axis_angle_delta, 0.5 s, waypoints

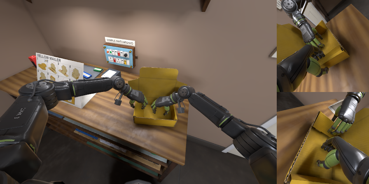R 530 -35 18, 1 0 -100, 8 100 0, 47, tips 15 16 125, 21 78 126, 4 78 125, -13 78 121, -27 80 109. L 522 106 51, 11 1 -99, -15 99 -1, 42, tips 15 -20 124, 21 -75 125, 4 -78 126, -12 -75 122, -28 -77 109. Base. Head 12 43. Camera 101 17 588, 71 15 -69, 20 -98 0

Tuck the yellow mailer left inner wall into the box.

right position: -0.2 -0.2 -1.3; rotation: 0.85 0.49 0.19 0.6; gripper: 4.5; thumb: 0.0 0.1 0.0; index: -0.1 -0.1 -0.1; middle: 0.0 0.0 0.0; little: 0.0 0.0 0.0
left position: 1.6 1.1 -1.2; rotation: 0.15 -0.99 0.01 21.2; gripper: 3.7; thumb: 0.0 -0.7 0.0; index: 0.0 -0.2 0.0; middle: 0.0 0.0 0.0; ring: 0.0 0.5 0.0; little: 0.0 0.9 0.0
base: 0.0 0.0 0.0
